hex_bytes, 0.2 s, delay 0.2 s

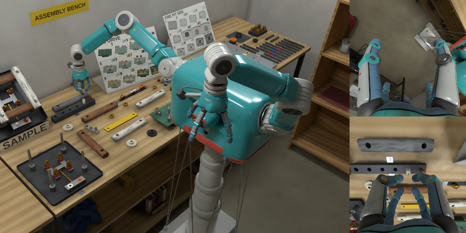R -418 1120 1622, 0 100 1, 100 0 3, 29, tips 0 -21 123, 21 0 123, 0 21 123, -21 0 123. L 138 664 809, -1 100 0, -73 0 69, 126, tips 0 73 123, 73 0 123, 0 -73 123, -73 0 123. Base. Camera 1240, 4 62 79, 100 -6 0

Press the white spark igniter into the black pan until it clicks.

7FC808942800800800C3D800800800800800800800800800800800800800800800800800800000800800800800800800800800800800800800800800800
